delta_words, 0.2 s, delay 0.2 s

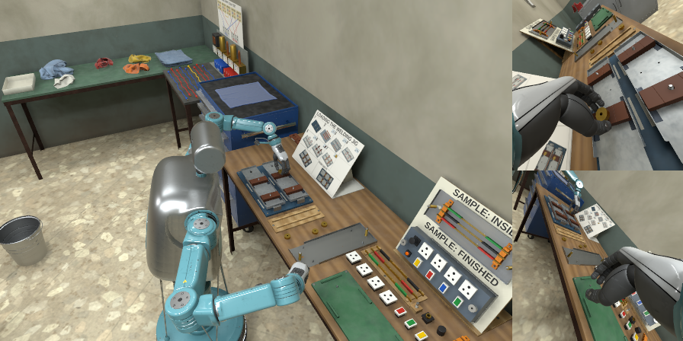R 101 1007 790, 12 97 23, 43 -26 87, 22, tips 15 29 124, 22 65 125, 4 65 125. L 86 1131 1610, -1 100 1, -62 -1 78, 31, tips 15 -24 125, 24 -69 125, 6 -70 125. Base. Camera 1198, -2 57 82, 100 4 0

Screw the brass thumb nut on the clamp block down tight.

R right 0 open 1t500500500i500500500m500500500 L near 1 ccw 41 tipright 1 close 1t500501500i500500500m500501500 B500500500
